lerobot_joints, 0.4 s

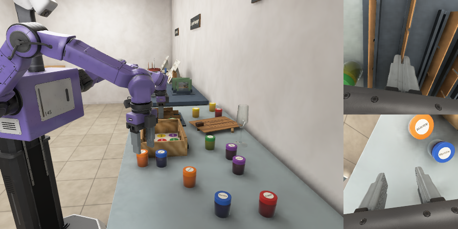R joints 139 -3 14 77 12 -73 61, 580 -140 109, 0 0 -100, 40 92 0, 51. L joints 134 76 40 107 -53 -96 76, 460 403 36, 0 0 -100, -36 93 0, 2. Torso joints 695. Base. Camera 857 -769 434, -26 92 -30, 96 27 -1
{"right_j1.pos": 138.7, "right_j2.pos": -3.2, "right_j3.pos": 14.1, "right_j4.pos": 77.3, "right_j5.pos": 12.1, "right_j6.pos": -72.8, "right_j7.pos": 60.5, "right_grip.pos": 54, "left_j1.pos": 133.9, "left_j2.pos": 75.6, "left_j3.pos": 39.7, "left_j4.pos": 106.9, "left_j5.pos": -53.2, "left_j6.pos": -96.3, "left_j7.pos": 76.1, "left_grip.pos": 2, "t1.pos": 694.5, "forward.pos": 0.0, "left.pos": 0.0, "turn_left.pos": 0.0}

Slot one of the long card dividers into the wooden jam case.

{"right_j1.pos": 138.7, "right_j2.pos": -3.1, "right_j3.pos": 14.1, "right_j4.pos": 77.4, "right_j5.pos": 12.1, "right_j6.pos": -72.7, "right_j7.pos": 60.5, "right_grip.pos": 54, "left_j1.pos": 136.4, "left_j2.pos": 75.5, "left_j3.pos": 40.1, "left_j4.pos": 106.9, "left_j5.pos": -50.3, "left_j6.pos": -99.9, "left_j7.pos": 77.4, "left_grip.pos": 0, "t1.pos": 694.6, "forward.pos": 0.0, "left.pos": 0.0, "turn_left.pos": 0.0}
